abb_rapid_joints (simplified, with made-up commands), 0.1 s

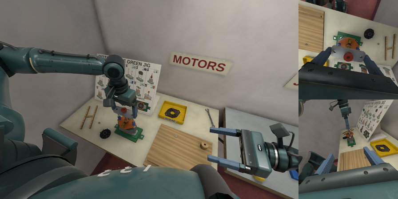R joints 52 69 -76 124 -40 35 -81, 340 -85 199, 1 95 -31, 100 -1 0, 92. L joints 106 67 -112 126 91 -81 58, 356 266 171, -1 0 -100, 1 100 0, 99. Torso joints 443. Base. Head 24 44. Camera 104 34 555, 66 29 -69, 41 -91 0
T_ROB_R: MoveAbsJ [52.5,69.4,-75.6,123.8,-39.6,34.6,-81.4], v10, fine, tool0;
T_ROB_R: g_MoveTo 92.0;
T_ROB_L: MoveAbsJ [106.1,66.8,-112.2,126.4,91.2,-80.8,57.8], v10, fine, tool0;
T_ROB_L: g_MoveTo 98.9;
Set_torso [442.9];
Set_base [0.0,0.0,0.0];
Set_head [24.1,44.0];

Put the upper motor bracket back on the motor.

T_ROB_L: MoveAbsJ [105.3,66.9,-112.6,126.2,90.3,-80.1,57.6], v40, fine, tool0;
T_ROB_L: g_MoveTo 89.2;
Set_base [0.1,0.0,0.0];
Set_head [24.1,43.9];
